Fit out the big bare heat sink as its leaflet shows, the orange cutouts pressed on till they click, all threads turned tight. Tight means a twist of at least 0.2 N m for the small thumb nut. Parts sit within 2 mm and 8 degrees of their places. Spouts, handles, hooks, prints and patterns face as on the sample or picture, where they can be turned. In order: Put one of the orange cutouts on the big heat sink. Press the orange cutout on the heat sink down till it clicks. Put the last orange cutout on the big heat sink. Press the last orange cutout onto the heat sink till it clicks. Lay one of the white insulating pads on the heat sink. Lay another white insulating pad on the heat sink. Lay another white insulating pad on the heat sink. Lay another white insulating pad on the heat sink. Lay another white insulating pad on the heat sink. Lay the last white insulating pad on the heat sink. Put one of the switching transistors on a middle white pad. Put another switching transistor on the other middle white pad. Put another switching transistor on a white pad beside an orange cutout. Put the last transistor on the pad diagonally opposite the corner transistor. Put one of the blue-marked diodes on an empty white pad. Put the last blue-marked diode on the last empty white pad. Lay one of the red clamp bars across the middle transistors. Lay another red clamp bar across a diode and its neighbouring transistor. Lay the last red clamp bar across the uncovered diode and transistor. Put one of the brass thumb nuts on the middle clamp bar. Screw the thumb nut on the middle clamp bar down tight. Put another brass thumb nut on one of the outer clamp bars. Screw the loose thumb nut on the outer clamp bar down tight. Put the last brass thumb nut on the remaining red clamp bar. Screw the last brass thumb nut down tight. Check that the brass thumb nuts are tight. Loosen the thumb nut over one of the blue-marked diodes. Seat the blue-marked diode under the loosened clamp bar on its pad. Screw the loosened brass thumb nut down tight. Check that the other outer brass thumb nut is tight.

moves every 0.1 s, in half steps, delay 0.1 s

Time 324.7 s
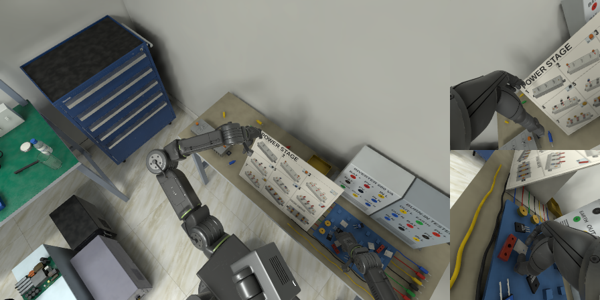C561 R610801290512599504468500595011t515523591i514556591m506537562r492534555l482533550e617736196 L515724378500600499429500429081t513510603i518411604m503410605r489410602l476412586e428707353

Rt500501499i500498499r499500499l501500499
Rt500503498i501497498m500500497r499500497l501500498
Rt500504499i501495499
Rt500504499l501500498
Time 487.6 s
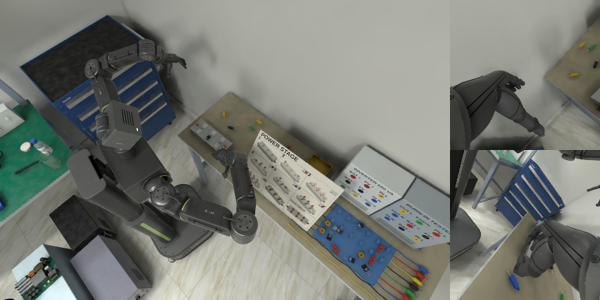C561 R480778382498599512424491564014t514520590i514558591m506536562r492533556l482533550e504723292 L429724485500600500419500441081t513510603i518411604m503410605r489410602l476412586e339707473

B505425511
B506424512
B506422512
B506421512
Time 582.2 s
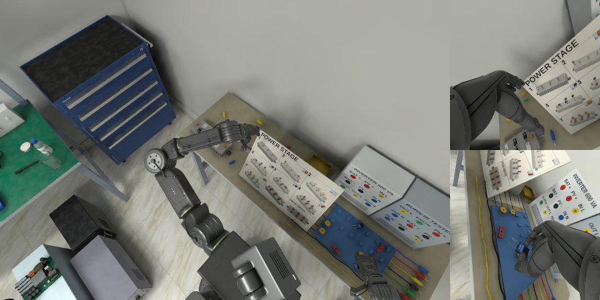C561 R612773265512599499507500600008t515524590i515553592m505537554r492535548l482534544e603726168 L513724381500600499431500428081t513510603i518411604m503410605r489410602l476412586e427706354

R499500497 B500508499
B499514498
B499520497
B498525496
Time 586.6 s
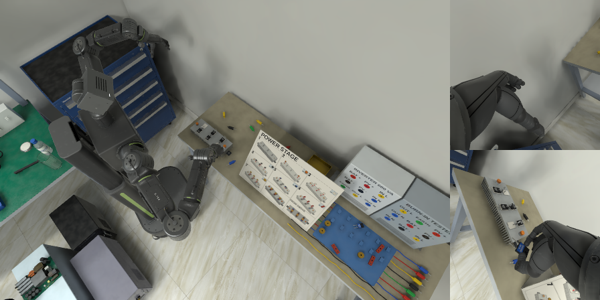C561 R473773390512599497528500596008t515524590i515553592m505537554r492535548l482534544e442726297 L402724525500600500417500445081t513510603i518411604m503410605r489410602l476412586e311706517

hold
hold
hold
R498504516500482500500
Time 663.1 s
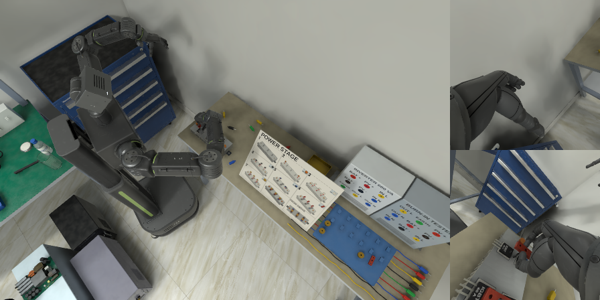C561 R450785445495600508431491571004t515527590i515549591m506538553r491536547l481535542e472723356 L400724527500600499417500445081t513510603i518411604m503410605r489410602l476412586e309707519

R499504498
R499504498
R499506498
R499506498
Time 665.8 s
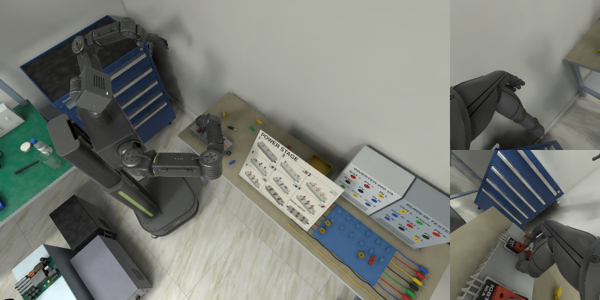C561 R451791445497600508433492573006t514525590i515551592m506538553r491536547l481535542e472725356 L400724527500600499417500445081t513510603i518411604m503410605r489410602l476412586e309707519

Rt500498500i500503500
Rt500501500m500499504r500500501l500499501
Rt500501500m500500505r500498505l500499503
R500492498i499502500m500500505
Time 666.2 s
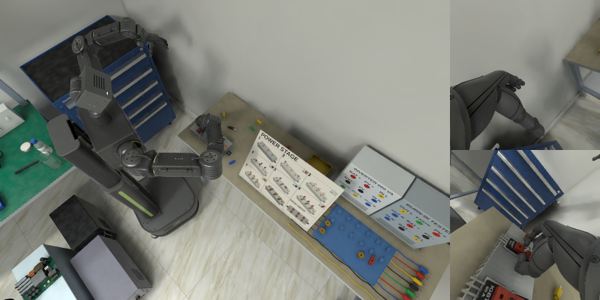C561 R450790445497600508433492573010t514523590i515553592m506537553r491536547l481535542e472725356 L400724527500600499417500445081t513510603i518411604m503410605r489410602l476412586e309707519

R500484498m500500504l500500503
R499468498r500500502
R497454497m500500503e499472496
R493446494r500500502l501498503
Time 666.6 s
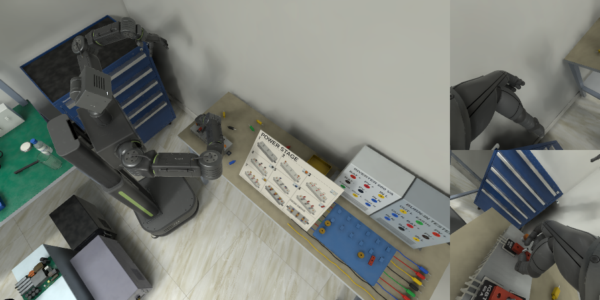C561 R451789445497600508433492573009t514524590i514555592m506537559r491534552l481534546e472724355 L400724527500600499417500445081t513510603i518411604m503410605r489410602l476412586e309707519

R488448491
R475460483m500500501r500500502
R465472475l500500501
R448484462r500500501
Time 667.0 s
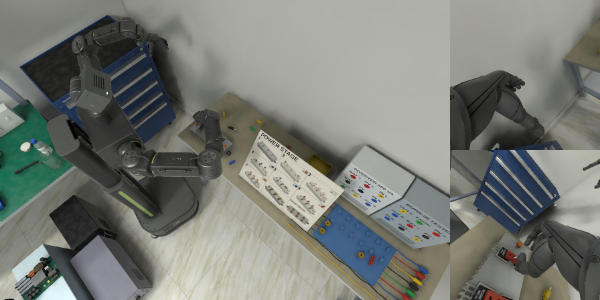C561 R449780444497600508433492574009t514524590i514555592m506537561r491534554l482532549e472719353 L400724527500600499417500445081t513510603i518411604m503410605r489410602l476412586e309706519

R435492455e494482466
R430496451e493482469
R437498457e494484474
R458500471e496490483
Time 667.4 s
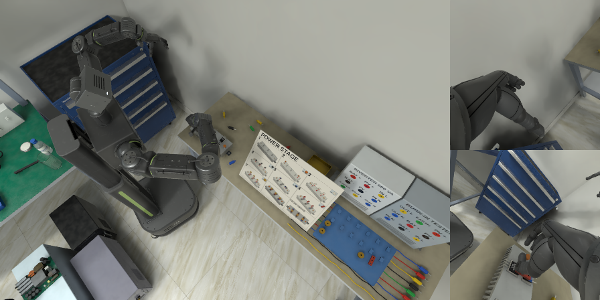C561 R439778437497600508433492574009t514524590i514555592m506537562r491534555l482533550e471716348 L400724527500600499417500445081t513510603i518411604m503410605r489410602l476412586e309706519

R479500484
R493500494
hold
hold
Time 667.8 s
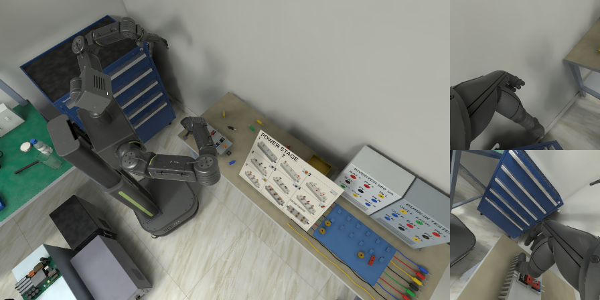C561 R434778434497600508433492573009t514524590i514555592m506537562r491534555l482533550e470715346 L400724527500600499417500445081t513510603i518411604m503410605r489410602l476412586e309707519

hold
B500497500
B500492501
B501486502
B502480503
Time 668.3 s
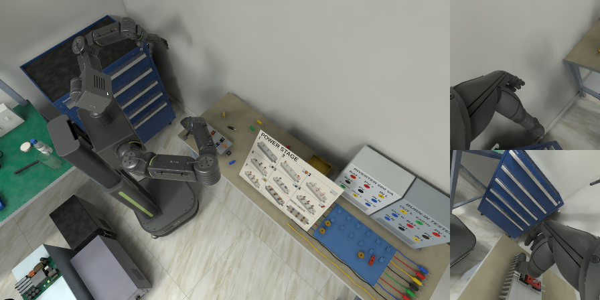C561 R434778433497600508432492573009t514524590i514555592m506537562r491534555l482533550e471715345 L400724526500600499417500445081t513510603i518411604m503410605r489410602l476412586e310707518

B502474503
B502468504
B502463505
B503457506
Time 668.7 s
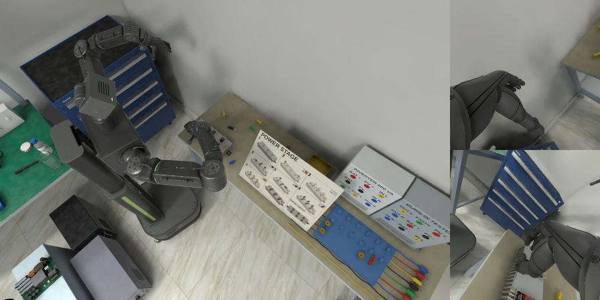C561 R440778426497600508432492573009t514524590i514555592m506537562r491534555l482533550e477715338 L405724518500600499417500444081t513510603i518411604m503410605r489410602l476412586e315707510

B503452506
B503448507
B504444508
B504439508
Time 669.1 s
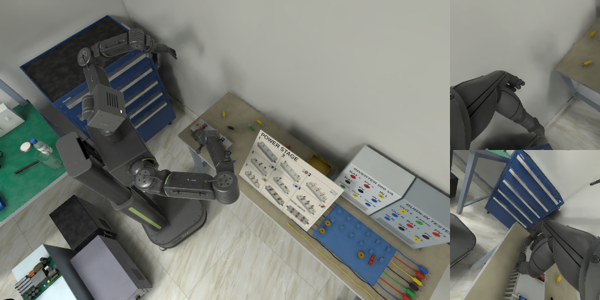C561 R451778412497600508431492572009t514524590i514555592m506537562r491534555l482533550e490715325 L414724504500600499418500443081t513510603i518411604m503410605r489410602l476412586e324707494

B504435508
B504432509
B505430509
B505427510
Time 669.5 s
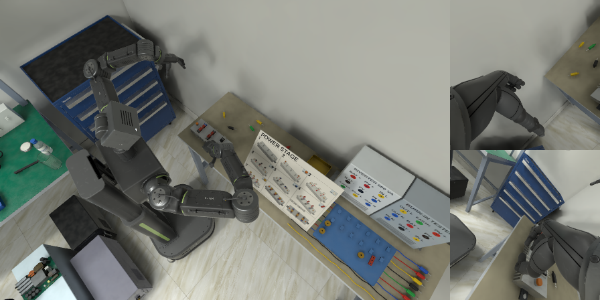C561 R464778396496600508429492570009t514524590i514555592m506537562r491534555l482533550e507715308 L426724488500600499419500441081t513510603i518411604m503410605r489410602l476412586e338707473

B505425510
B506423510
B506422510
B505421511
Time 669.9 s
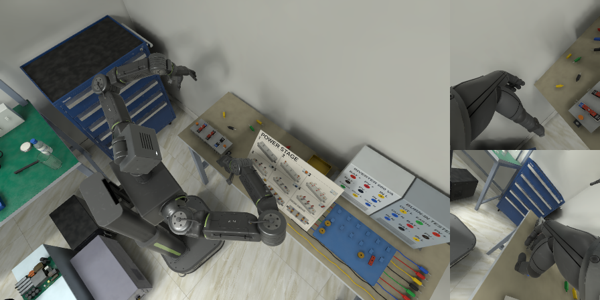C561 R485778373496600508427492568009t514524590i514555592m506537562r491534555l482533550e528715288 L444724463500600499421500438081t513510603i518411604m503410605r489410602l476412586e354707448

B505421511
B505421510
B506422510
B506423510
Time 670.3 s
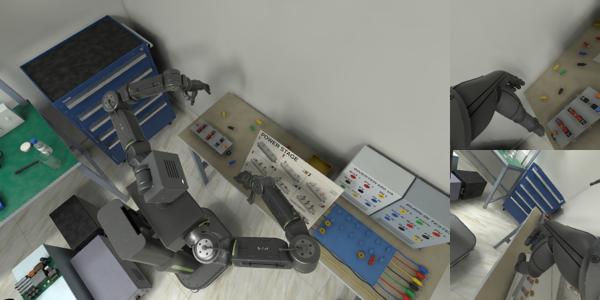C561 R505778351496600508425492566009t514524590i514555592m506537562r491534555l482533550e551715268 L461724440500600500423500436081t513510603i518411604m503410605r489410602l476412586e372707423

B505425510
B505427510
B505430509
B505433509
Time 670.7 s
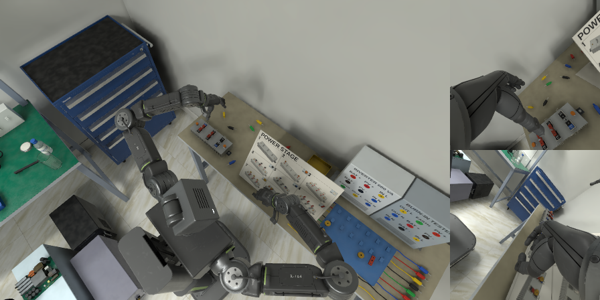C561 R526778331496600507423492563009t514524590i514555592m506537562r491534555l482533550e574715249 L479724419500600500425499434081t513510603i518411604m503410605r489410602l476412586e390707399

B504436508
B504439508
B503443507
B503448507
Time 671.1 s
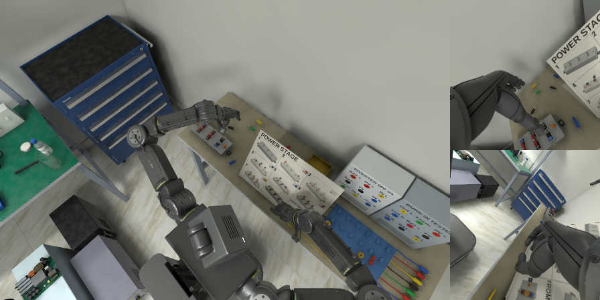C561 R544778314495600507422492562009t514524590i514555592m506537562r491534555l482533550e593715234 L495724401500600500427500432081t513510603i518411604m503410605r489410602l476412586e407707379

B503453507
B503458506
B503463505
B502469504
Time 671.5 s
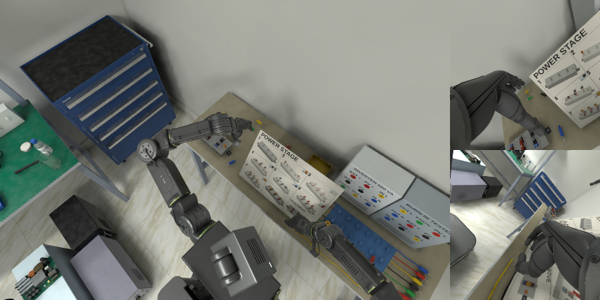C561 R556778303495600507421492560009t514524590i514555592m506537562r491534555l482533550e608715222 L505724388500600500428500431081t513510603i518411604m503410605r489410602l476412586e419707364

B502475503
B501480502
B501486502
B500492502
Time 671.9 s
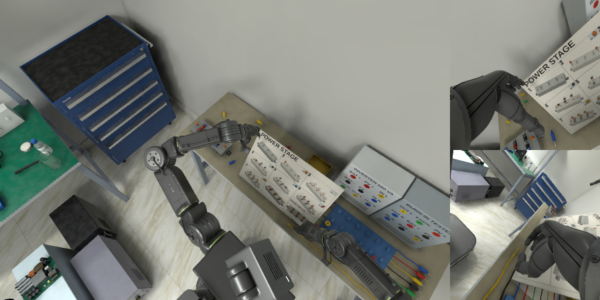C561 R565778295495600507420492559009t514524590i514555592m506537562r491534555l482533550e617715216 L514724380500600500429500430081t513510603i518411604m503410605r489410602l476412586e426707356

hold
hold
hold
hold
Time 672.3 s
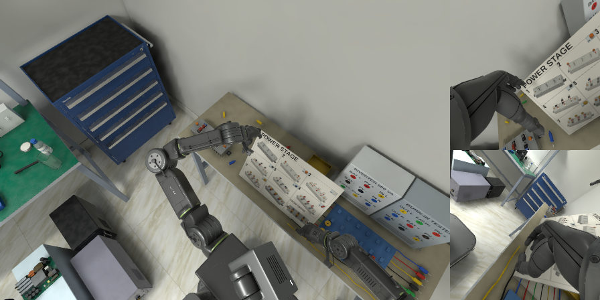C561 R566778294495600507420492559009t514524590i514555592m506537562r491534555l482533550e618715215 L514724379500600500429500430081t513510603i518411604m503410605r489410602l476412586e427707354

hold
R517502492
R535506486
R564512477
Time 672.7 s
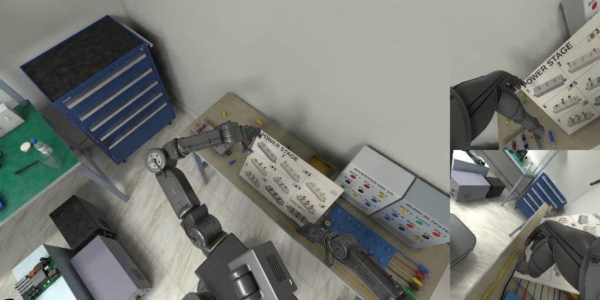C561 R566778294495600507420492559009t514524590i514555592m506537562r491534555l482533550e618715215 L514724379500600499429500430081t513510603i518411604m503410605r489410602l476412586e427707354

R589516471499502502500
R612522464
R628526459499502502500e492526437
R638528457499502502500e492524447
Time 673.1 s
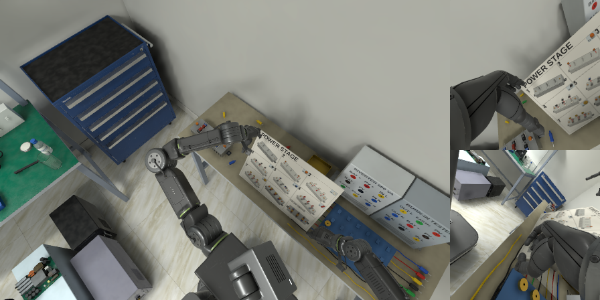C561 R580781290494600507420491560009t514524590i514555592m506537562r491534555l482533550e618720206 L514724379500600499429500430081t513510603i518411604m503410605r489410602l476412586e427707354

R640528456e492518461
R640528456499502502500e494516475
R640526456
R640526456500502500500
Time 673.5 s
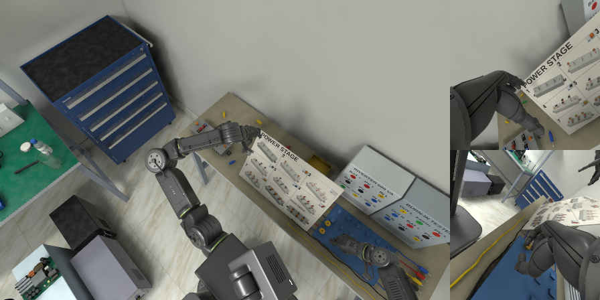C561 R603786283493599507421490560009t514524590i514555592m506537562r491534555l482533550e617724198 L514724379500600499429500430081t513510603i518411604m503410605r489410602l476412586e427707354

R640526457500502500500
R627526460
R611522466498502499500
R583516473498502499500e505508531
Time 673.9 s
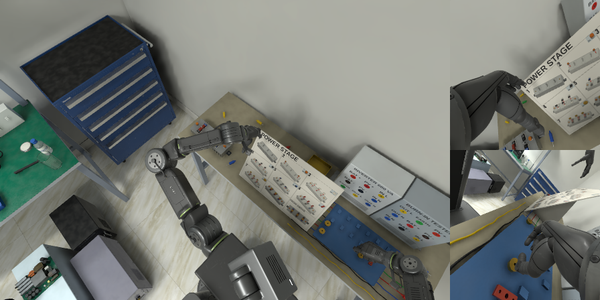C561 R627790276491599508422489561009t514524590i514555592m506537562r491534555l482533550e617727199 L514724379500600500429500430081t513510603i518411604m503410605r489410602l476412586e427707354

R560510482
R534506489
hold
hold
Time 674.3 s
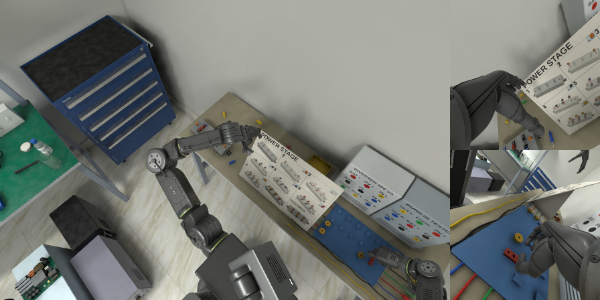C561 R639793272491599507422489562009t514524590i514555592m506537562r491534555l482533550e618729203 L515724379500600500429500430081t513510603i518411604m503410605r489410602l476412586e427707354

hold
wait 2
R497498501
hold
R497498501
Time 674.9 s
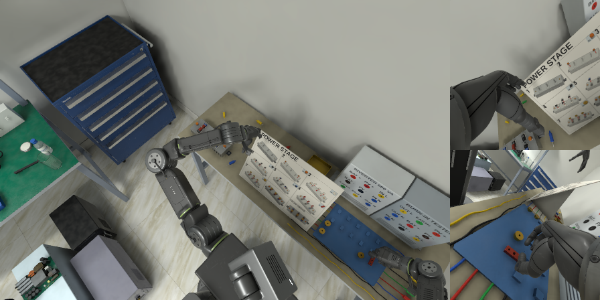C561 R639793272492599507422489562009t514524590i514555592m506537562r491534555l482533550e618729204 L514724379500600500429500430081t513510603i518411604m503410605r489410602l476412586e427707354

hold
hold
R498508499
R498518499
R496528498500502500500
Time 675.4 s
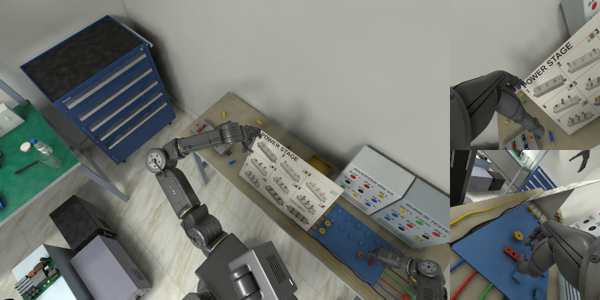C561 R639793272492599507422489562009t514524590i514555592m506537562r491534555l482533550e618729204 L514724379500600500429500430081t513510603i518411604m503410605r489410602l476412586e427707354

R498530499
R496530498
R498526499
R498520499
